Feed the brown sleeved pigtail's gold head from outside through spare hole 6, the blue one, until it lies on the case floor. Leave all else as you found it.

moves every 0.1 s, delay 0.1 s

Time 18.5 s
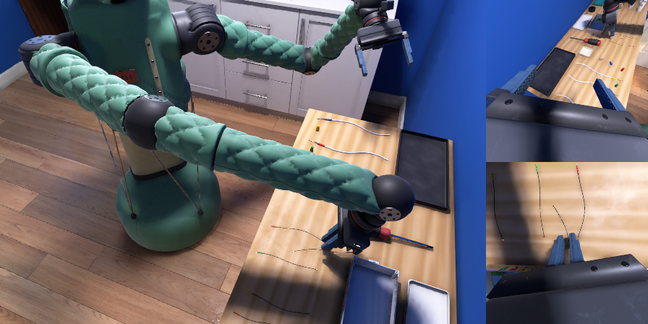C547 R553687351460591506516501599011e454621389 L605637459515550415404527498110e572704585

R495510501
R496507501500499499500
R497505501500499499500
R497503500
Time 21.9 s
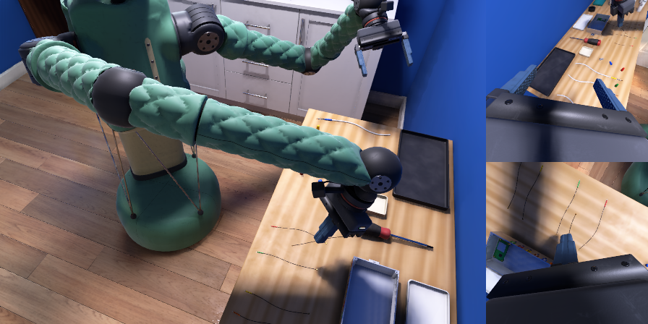C547 R547675347463591483461501592000e444602384 L605638459515550415404526498110e572704585

R496496497500481500500
R497497497500481500500
R497497497500481500500
R497497498500482500500
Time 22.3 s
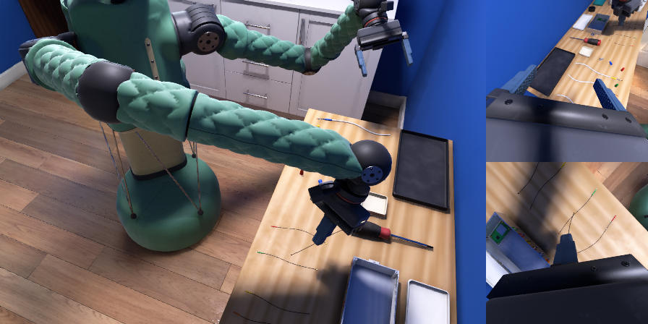C547 R546675346468591475438501579000e440598382 L605638459515550415404526498110e572704585

R497498497500482500500
R497498497500481499500
R497498498500481499500
R497498498500481500500
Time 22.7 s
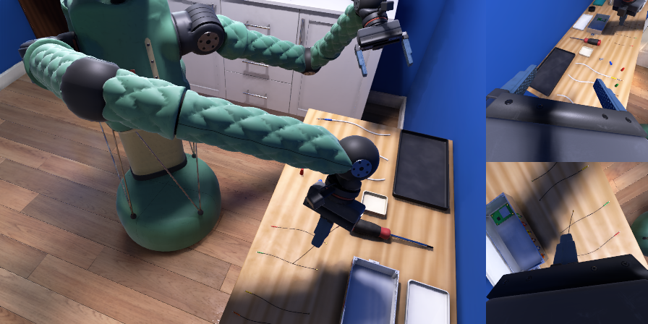C547 R546674344478591466417501555000e433594378 L605638459515550415404526498110e572704585

R497499498500481500500e497499497
R497499498500482500500
R497499497500482500500
R498500498500481500500
